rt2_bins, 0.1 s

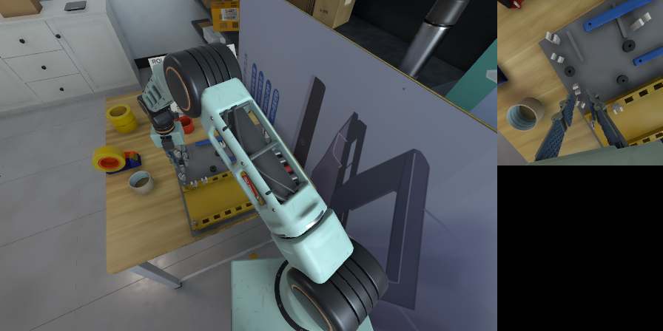R 507 374 86, 0 -1 -100, 11 -99 1, 29. Camera -6 131 734, 59 -3 -80, -6 -100 0

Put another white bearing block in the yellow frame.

0 129 129 125 128 128 133 201
